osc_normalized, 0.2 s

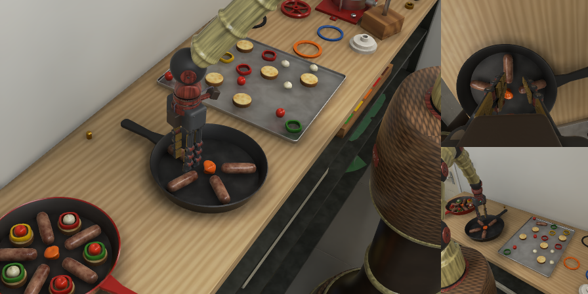R 690 64 83, 0 0 -100, 71 -71 0, 41. Base. Camera 620 1238 1226, -1 -73 -68, -100 -5 7

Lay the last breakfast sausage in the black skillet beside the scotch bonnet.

[0.011, -0.289, 0.049, 0.003, 0.000, 0.109, 0.37, 0.000, 0.000, 0.000]
